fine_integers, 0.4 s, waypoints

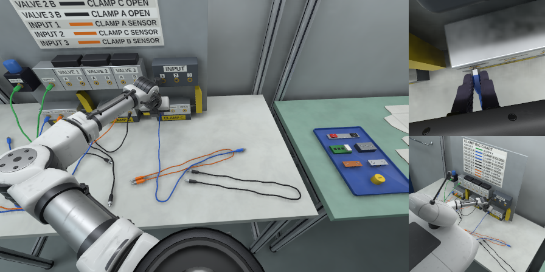R 878 147 69, 49 0 -87, -1 -100 0, 13. Base. Head -4 48. Camera 247 -6 604, 67 -5 -74, -7 -100 0
87757,14698,6943,30398,-79,7907,1251,0,0,0,-699,8378

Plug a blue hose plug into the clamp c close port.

88809,14686,6810,30266,-72,8344,0,17,71,7,-705,8371
